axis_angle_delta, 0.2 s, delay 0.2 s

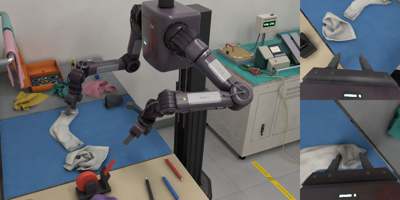R 499 -231 798, 25 -12 -96, -60 -80 -6, 59. L 343 250 892, 41 -40 -82, -71 -71 0, 59. Base. Camera 734 1334 1744, -36 -79 -50, -91 41 -1

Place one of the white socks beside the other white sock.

right position: 0.5 0.7 -0.1; rotation: 0.86 -0.51 -0.04 1.3; gripper: 5.0
left position: 0.0 0.0 0.0
base: 0.0 0.0 0.0
